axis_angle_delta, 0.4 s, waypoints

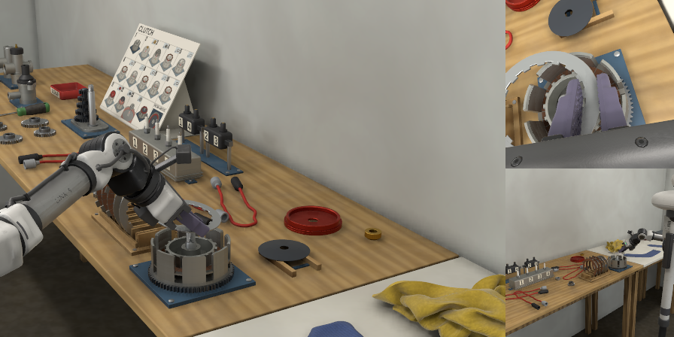R 741 -15 118, 68 26 -69, 24 -96 -13, 17. Base. Camera 541 -1226 648, 22 92 -33, 97 -23 1

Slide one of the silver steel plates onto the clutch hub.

position: 0.8 -1.3 -1.0; rotation: -0.61 -0.69 0.38 9.5; gripper: 0.8
base: 0.0 0.0 0.0
